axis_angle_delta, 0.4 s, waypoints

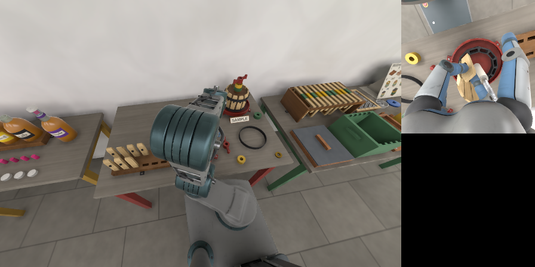R 356 53 184, -6 11 -99, 89 47 0, 6, tips 0 -12 157, 98 0 156, 0 13 157, -98 0 156. Base. Head -12 54. Camera 12 148 761, 58 -12 -81, -21 -98 0

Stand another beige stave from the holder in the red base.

position: 0.0 0.0 -2.4; rotation: -0.09 -0.29 0.95 0.4; gripper: 0.0; thumb: 0.0 1.3 -0.7; index: 0.0 0.0 0.0; middle: 0.0 -2.2 -1.3; ring: 0.0 0.0 0.0
base: 0.0 0.0 0.0
